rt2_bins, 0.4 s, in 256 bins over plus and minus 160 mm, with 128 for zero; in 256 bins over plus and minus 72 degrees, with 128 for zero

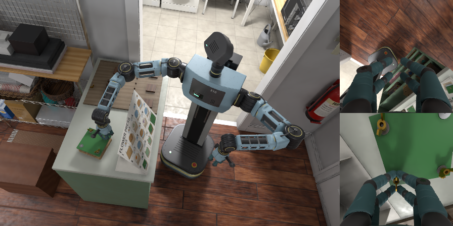R 528 -431 900, 0 0 -100, -6 -100 0, 0, tips 19 -6 130, 19 6 131, -19 7 130, -19 -8 130. L 386 214 1010, -1 0 -100, 87 -50 -1, 15, tips 18 15 131, 19 -16 131, -19 -15 131, -19 16 131. Base. Camera 968 117 2142, -53 -19 -83, -47 88 9

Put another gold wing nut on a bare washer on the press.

0 128 128 128 128 128 114 255 128 128 128 128 128 128 128 128 128 128 128 128 128 128 128 128 128 128 221 128 128 128 128 128 128 128 128 128 128 128 128 128 128 128
